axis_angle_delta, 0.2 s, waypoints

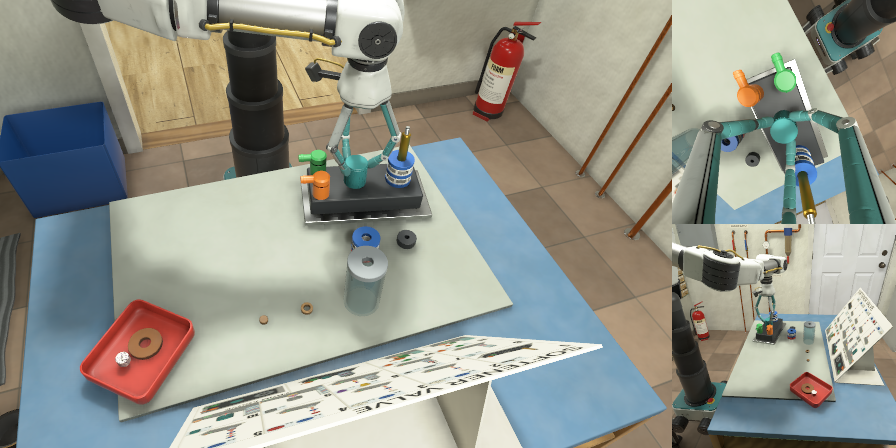R 461 104 902, 0 0 -100, -47 88 0, 36, tips 0 -24 198, 24 2 198, -13 21 198. Base. Camera 1054 -147 1484, -61 23 -76, 30 95 5

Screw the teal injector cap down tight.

position: 0.0 0.0 0.1; rotation: 0.06 0.06 -1.00 1.0; gripper: 3.7; thumb: 0.0 -0.2 0.0; index: 0.0 0.1 0.0; middle: -0.2 -0.1 0.0
base: 0.0 0.0 0.0
